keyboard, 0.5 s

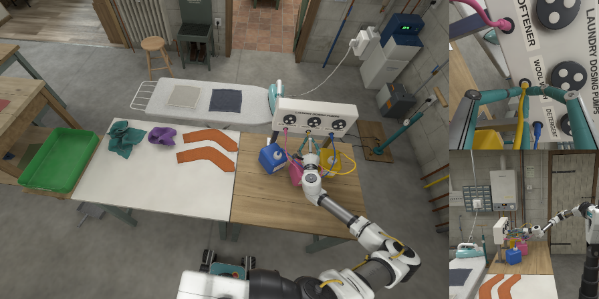R 436 910 642, 23 19 96, 72 -69 -3, 5, tips 0 -10 199, 8 5 198, -5 4 199. Base. Camera 1151, 0 85 53, 100 1 0

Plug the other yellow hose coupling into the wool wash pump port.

> d3 f3 w4 x5
